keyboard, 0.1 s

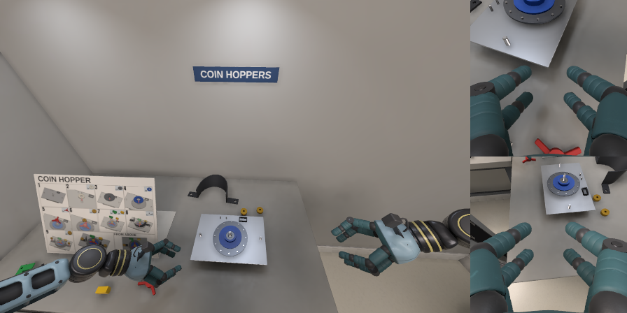R 274 437 180, -78 62 12, 15 0 99, 38, tips 19 -27 131, 19 27 131, -19 27 131, -19 -27 131. L -195 589 198, 74 63 23, 30 0 -96, 39, tips 19 28 131, 19 -27 131, -19 -28 131, -19 28 131. Base. Camera 664, 0 63 78, 100 0 0

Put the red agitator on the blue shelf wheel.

L> a16 f3 s8 e2
